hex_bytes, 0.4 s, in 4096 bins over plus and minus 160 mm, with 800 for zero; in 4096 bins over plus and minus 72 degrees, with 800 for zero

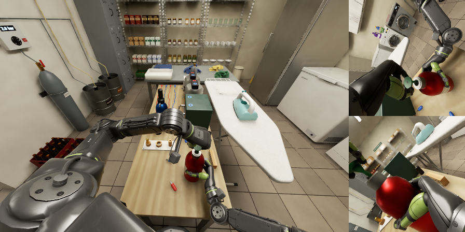R 106 579 317, -73 9 68, 68 0 73, 96, tips 15 -16 120, 21 98 126, 4 91 125, -12 92 121, -27 92 108. L 101 426 304, 3 94 35, -99 -1 13, 15, tips 16 -25 124, 15 -67 125, 7 -44 67, -10 -41 59, -21 -41 54. Base. Head 30 39. Camera 692, 0 63 77, 100 0 0

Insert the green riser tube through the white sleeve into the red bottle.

8008008008008008000788008008008008008008008008008008008008008008008307F68F67CE81D812FEE800800800800800800800800800800800800800800800800800800800800
